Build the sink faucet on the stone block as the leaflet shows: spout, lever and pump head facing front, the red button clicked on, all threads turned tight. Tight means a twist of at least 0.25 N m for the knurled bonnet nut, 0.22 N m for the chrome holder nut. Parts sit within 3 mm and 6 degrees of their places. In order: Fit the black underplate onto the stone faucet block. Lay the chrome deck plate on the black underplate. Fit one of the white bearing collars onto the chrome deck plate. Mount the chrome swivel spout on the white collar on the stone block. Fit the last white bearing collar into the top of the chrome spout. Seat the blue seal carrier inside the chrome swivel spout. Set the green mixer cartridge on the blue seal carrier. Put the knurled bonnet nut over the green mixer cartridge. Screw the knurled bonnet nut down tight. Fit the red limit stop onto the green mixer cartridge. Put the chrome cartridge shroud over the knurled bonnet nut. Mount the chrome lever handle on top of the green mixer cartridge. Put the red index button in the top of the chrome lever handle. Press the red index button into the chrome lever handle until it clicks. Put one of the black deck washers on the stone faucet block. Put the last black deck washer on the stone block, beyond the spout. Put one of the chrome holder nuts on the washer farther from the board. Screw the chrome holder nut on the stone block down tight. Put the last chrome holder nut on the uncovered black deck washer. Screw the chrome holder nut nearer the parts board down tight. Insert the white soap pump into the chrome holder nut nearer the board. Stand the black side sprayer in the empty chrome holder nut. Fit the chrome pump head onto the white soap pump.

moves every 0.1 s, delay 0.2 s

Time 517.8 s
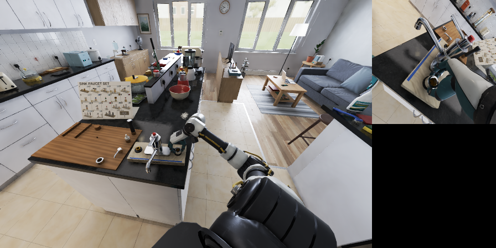C539 R485641370501600500400501507029t514524624i525568625m507568625r490540559l479539554e562609317 E458538

R499498500501552500500r500501498l500501499
R499498500500553500500
R499498501500554499500
R499498501500553499500t505531489r500502499l500501499
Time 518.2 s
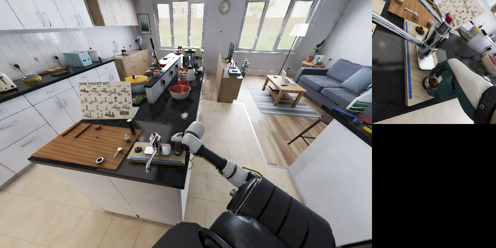C539 R485641371499600500430500572029t515524624i525568625m506568625r490541557l479540552e561619306 E458538

R499498500500551499500
R499498500500545499500
R499498500500533498500
R499498500500517498500
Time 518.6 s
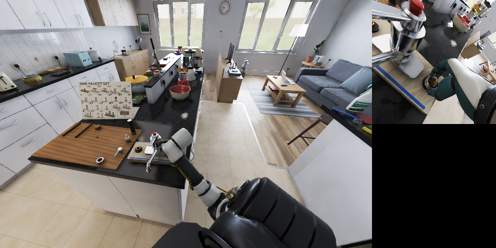C538 R486641371499600500494500600029t516523624i525568625m506567624r490543556l478541551e532634293 E458538

hold
hold
R499498500500499500500t503525493i498487497m500491497
Rt501509498i499496499m500497499
